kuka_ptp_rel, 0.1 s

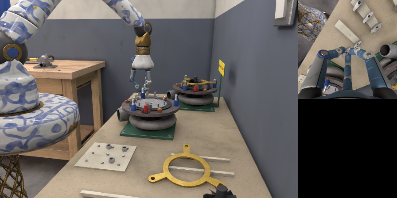R joints -60 36 -17 97 12 50 26, 383 362 81, -1 -1 -100, 98 22 -1, 7, tips 0 -14 147, 8 7 145, -8 6 145. Torso joints 522. Base. Camera 580 -574 317, -17 94 -28, 98 18 1

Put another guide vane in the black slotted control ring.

PTP_REL {A1 3.00, A2 -2.43, A3 1.04, A4 1.23, A5 -1.91, A6 1.02, A7 -8.22}
GRIP(0.0)
SET_index({index_x 1.2, index_y -0.4, index_z 0.4})
SET_middle({middle_x -1.1, middle_y -0.3, middle_z 0.1})
